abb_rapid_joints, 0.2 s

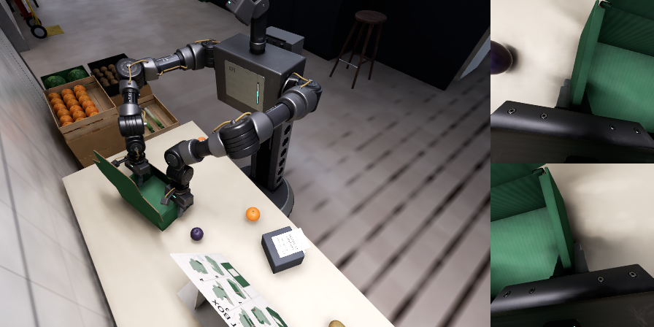R joints 95 17 -115 79 -60 -5 -30, 647 -164 19, 28 1 -96, 6 -100 0, 9. L joints 99 4 -125 80 -55 -2 -9, 629 86 20, 29 2 -96, 6 -100 0, 9. Torso joints 695. Base. Camera 850 628 921, -50 -43 -75, -66 75 1
T_ROB_R: MoveAbsJ [94.7,16.8,-115.1,79.5,-59.6,-5.3,-29.6], vmax, fine, tool0;
T_ROB_R: g_MoveTo 9.1;
T_ROB_L: MoveAbsJ [99.4,3.8,-124.7,79.9,-55.2,-1.6,-8.6], vmax, fine, tool0;
T_ROB_L: g_MoveTo 9.1;
Set_torso [695.2];
Set_base [0.0,0.0,0.0];

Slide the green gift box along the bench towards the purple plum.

T_ROB_R: MoveAbsJ [94.6,16.8,-115.2,79.2,-59.2,-5.4,-30.1], vmax, fine, tool0;
T_ROB_R: g_MoveTo 0.6;
T_ROB_L: MoveAbsJ [99.0,3.7,-125.0,80.0,-54.7,-3.2,-8.0], vmax, fine, tool0;
T_ROB_L: g_MoveTo 4.9;
